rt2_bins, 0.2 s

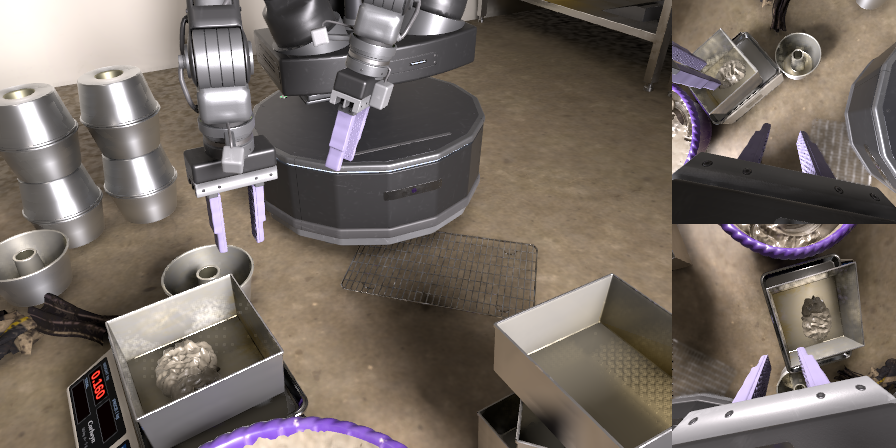R 545 -408 336, -6 -6 -100, 14 -99 5, 44. L 457 -217 381, -5 -31 -95, -73 66 -17, 44. Camera 1202 -458 784, -79 24 -56, 33 94 -6

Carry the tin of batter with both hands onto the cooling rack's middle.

0 144 131 121 128 128 130 153 120 104 120 119 134 154 152
